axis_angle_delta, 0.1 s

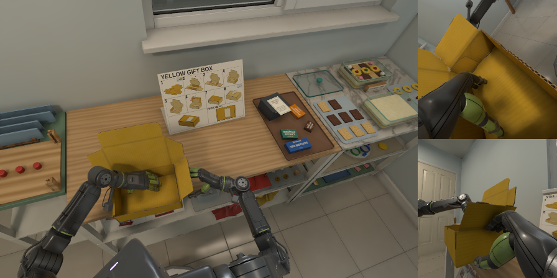R 421 -180 80, 3 89 -45, 64 33 69, 66, tips 15 3 124, 17 81 125, 3 87 125, -13 91 121, -28 93 108. L 482 -13 26, 15 -8 -99, 16 99 -6, 96, tips 15 12 123, 21 -104 125, 4 -112 124, -12 -107 122, -28 -104 102. Base. Camera 41 -78 980, 53 -24 -82, -32 -95 7

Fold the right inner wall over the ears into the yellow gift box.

right position: -0.6 1.8 0.5; rotation: -0.59 -0.67 0.45 16.8; gripper: 8.0; thumb: 0.0 0.0 0.0; index: 0.8 2.5 -0.2; middle: 0.1 0.4 0.1; ring: 0.0 0.0 0.0; little: 0.0 -0.1 0.0
left position: -0.2 0.3 -2.0; rotation: 0.99 0.14 0.09 4.3; thumb: 0.0 0.0 0.0; index: 0.0 -0.3 -0.1; middle: 0.1 0.5 0.3; ring: 0.0 0.1 0.0; little: 0.0 0.0 0.0
base: 0.0 0.0 0.0
